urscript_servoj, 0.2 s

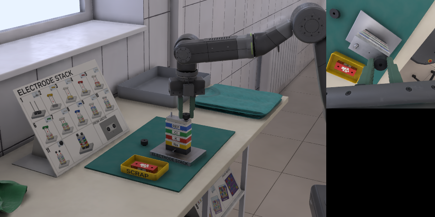R joints 1 32 66 0 82 74, 598 -70 160, 0 0 -100, -96 -27 0, 24. Torso joints 374. Camera 446 1399 739, 14 -92 -35, -99 -15 0
servoj([0.0114, 0.5647, 1.1466, 0.0026, 1.4306, 1.2859])
rq_move(199)
set_torso([0.374])

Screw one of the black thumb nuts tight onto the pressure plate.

servoj([0.0132, 0.5655, 1.1450, 0.0027, 1.4312, 1.7726])
rq_move(211)
